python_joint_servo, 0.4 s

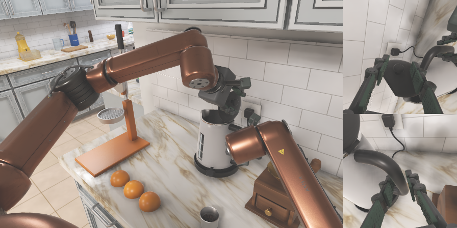R joints 70 24 -34 84 -145 73 28, 768 76 1053, 73 34 -59, 42 -91 1, 28. L joints 102 54 -64 86 -119 79 -34, 766 119 1214, 79 4 -62, -62 2 -79, 50. Torso joints 362. Camera 138 -228 1545, 62 64 -46, 69 -72 -7
right.servo_j([1.224, 0.420, -0.590, 1.475, -2.530, 1.267, 0.495])
right.gripper.move(0.028)
left.servo_j([1.781, 0.934, -1.119, 1.507, -2.082, 1.378, -0.590])
left.gripper.move(0.050)
torso.move(0.362)

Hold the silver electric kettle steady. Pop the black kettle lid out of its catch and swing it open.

right.servo_j([1.221, 0.419, -0.585, 1.472, -2.524, 1.264, 0.495])
right.gripper.move(0.055)
left.servo_j([1.827, 0.975, -1.094, 1.606, -2.039, 1.464, -0.546])
